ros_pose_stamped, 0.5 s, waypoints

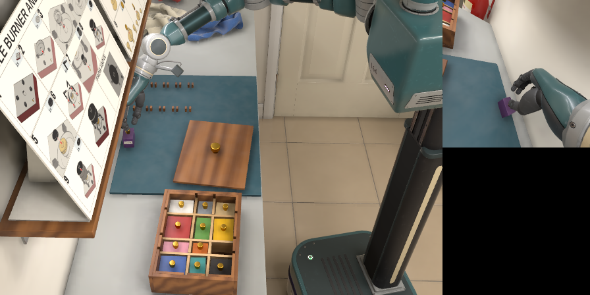R 699 -207 94, 15 13 -98, 75 63 19, 20, tips 15 30 125, 24 64 125, 6 65 125, -10 40 66, -22 39 60. Base. Camera 647 894 1043, -13 -70 -70, -98 19 0
pose: {position: {x: 0.6985, y: -0.2072, z: 0.0940}, orientation: {x: 0.421, y: 0.902, z: 0.089, w: 0.041}}
gripper: {position: 0.0199}
thumb: {thumb_x: 0.0148, thumb_y: 0.0296, thumb_z: 0.1246}
index: {index_x: 0.0237, index_y: 0.0644, index_z: 0.1252}
middle: {middle_x: 0.0063, middle_y: 0.0646, middle_z: 0.1253}
ring: {ring_x: -0.0098, ring_y: 0.0396, ring_z: 0.0655}
little: {little_x: -0.0216, little_y: 0.0388, little_z: 0.0595}
base: {forward: 0.0000, left: 0.0000, turn_left: 0.000}

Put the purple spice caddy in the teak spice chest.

pose: {position: {x: 0.7035, y: -0.2228, z: 0.0827}, orientation: {x: 0.437, y: 0.894, z: 0.089, w: 0.043}}
gripper: {position: 0.0202}
thumb: {thumb_x: 0.0146, thumb_y: 0.0294, thumb_z: 0.1246}
index: {index_x: 0.0237, index_y: 0.0645, index_z: 0.1252}
middle: {middle_x: 0.0063, middle_y: 0.0647, middle_z: 0.1253}
ring: {ring_x: -0.0098, ring_y: 0.0397, ring_z: 0.0653}
little: {little_x: -0.0214, little_y: 0.0389, little_z: 0.0595}
